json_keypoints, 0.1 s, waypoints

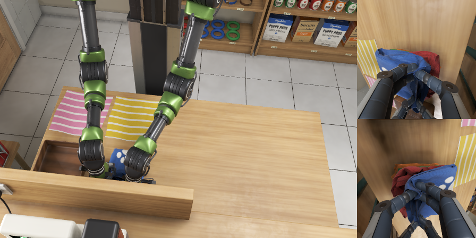R 574 -51 99, -37 13 -92, -93 -3 37, 0, tips 0 -6 142, 12 7 145, -12 7 145. L 577 51 100, -38 -12 -92, 93 -7 -37, 0, tips 0 6 142, 12 -7 144, -12 -7 145. Base. Camera 1083 276 1356, -55 -7 -83, -17 98 4
{"right": {"points": [618.9, -66.8, 209.7, 583.6, -50.4, 95.8, 565.1, -51.0, 103.2], "thumb": [0.0, -6.3, 141.9], "index": [11.5, 7.3, 145.1], "middle": [-11.5, 6.6, 145.0]}, "left": {"points": [622.1, 65.8, 210.2, 585.9, 50.7, 96.3, 567.4, 52.2, 103.7], "thumb": [0.0, 5.8, 141.8], "index": [11.5, -6.6, 144.3], "middle": [-11.5, -7.2, 144.9]}, "base": [0.0, 0.0, 0.000]}

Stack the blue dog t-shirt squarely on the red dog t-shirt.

{"right": {"points": [619.4, -66.9, 210.3, 584.2, -50.6, 96.3, 565.6, -51.2, 103.7], "thumb": [0.0, 6.7, 135.1], "index": [11.5, -4.6, 139.6], "middle": [-11.5, -3.6, 140.1]}, "left": {"points": [622.2, 65.8, 209.7, 586.0, 50.8, 95.8, 567.5, 52.2, 103.3], "thumb": [0.0, -6.5, 135.9], "index": [11.5, 4.6, 139.1], "middle": [-11.5, 4.5, 139.7]}, "base": [0.3, -0.4, 0.000]}
